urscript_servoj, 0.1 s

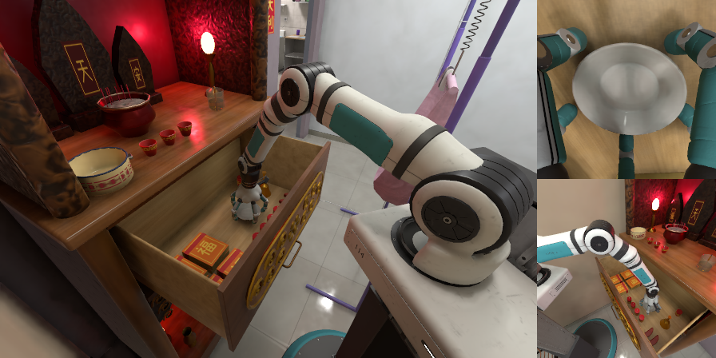R joints 70 72 77 3 26 -137, 277 -573 26, 5 -7 -100, 43 90 -4, 113, tips 0 -66 147, 61 -20 146, 38 52 146, -38 51 146, -61 -20 146. Torso joints 980. Camera 418 170 768, -23 -76 -61, -96 28 2
servoj([1.2173, 1.2551, 1.3417, 0.0460, 0.4607, -2.3886])
rq_move(72)
set_thumb([0.000, -0.066, 0.147])
set_index([0.061, -0.020, 0.146])
set_middle([0.038, 0.052, 0.146])
set_ring([-0.038, 0.051, 0.146])
set_little([-0.061, -0.020, 0.146])
set_torso([0.980])

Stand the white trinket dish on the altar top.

rq_move(86)
set_thumb([0.000, -0.063, 0.147])
set_index([0.056, -0.019, 0.146])
set_middle([0.035, 0.048, 0.146])
set_ring([-0.034, 0.047, 0.146])
set_little([-0.056, -0.019, 0.146])
